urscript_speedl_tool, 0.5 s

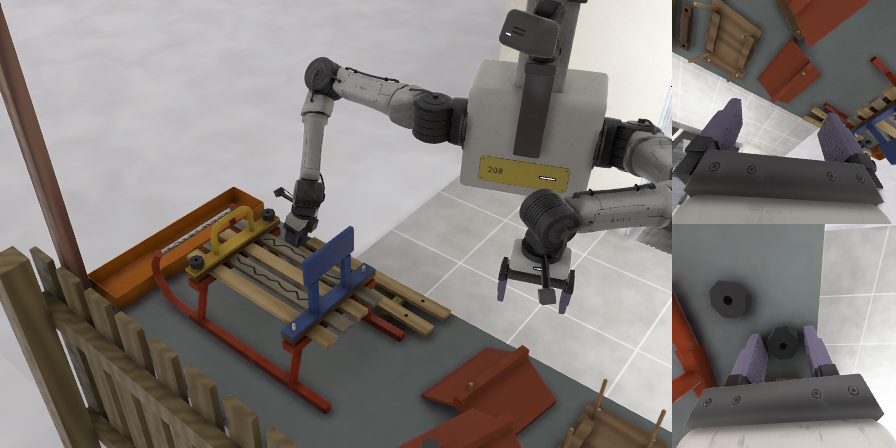R -138 1275 1582, -23 96 15, 55 0 84, 47. L 330 862 889, 0 100 0, -95 0 32, 94. Base. Camera 1298, -1 62 79, 100 2 0

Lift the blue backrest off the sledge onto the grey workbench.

speedl(in_tool([-0.035, -0.051, -0.153, 0.06, -0.07, -0.18]), a=5) # right
rq_move(127) # right
speedl(in_tool([0.000, 0.000, 0.000, 0.00, 0.00, 0.00]), a=5) # left
rq_move(0) # left
set_base([0.000, 0.000, 0.000])
